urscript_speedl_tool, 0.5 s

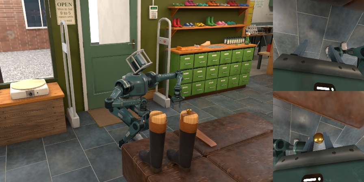R 64 990 1908, 1 100 -1, -51 0 -86, 31. L 424 994 2255, 0 100 1, -92 0 -40, 71. Base. Camera 1557, 0 34 94, 100 0 0

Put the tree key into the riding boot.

speedl(in_tool([0.000, 0.000, 0.000, 0.00, 0.00, 0.00]), a=5) # right
rq_move(189) # right
speedl(in_tool([0.000, 0.000, 0.000, 0.00, 0.00, 0.00]), a=5) # left
rq_move(91) # left
set_base([-0.065, -0.006, -0.224])
